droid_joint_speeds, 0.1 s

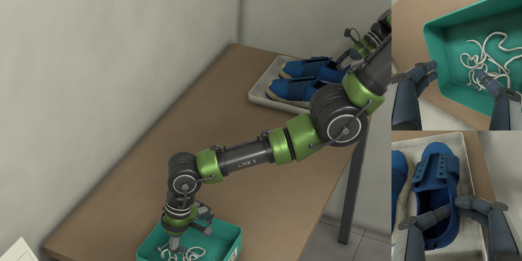R joints 57 19 44 51 -87 7, 469 -524 57, 63 -2 -77, -5 -100 -1, 1, tips 0 -11 128, 12 5 130, -12 8 131. L joints 31 28 46 -4 -64 -132, 539 442 92, -4 -51 -86, 22 84 -50, 73, tips 0 46 146, 12 -44 147, -12 -44 147. Torso joints 822. Base. Camera 23 1438 1213, 37 -72 -59, -89 -45 -1

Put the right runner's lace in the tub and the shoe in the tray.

[-0.02, -0.02, 0.04, -0.03, 0.01, 0.05, 1.00, 0.000, -0.075, 0.056, 0.000, 0.046, 0.021, 0.000, 0.064, 0.042, -0.01, -0.29, 1.00, 0.02, -0.71, -0.05, 0.42, 0.000, 0.000, 0.000, 0.000, 0.000, 0.000, 0.000, 0.000, 0.000, 0.000, 0.000, 0.000, 0.00]
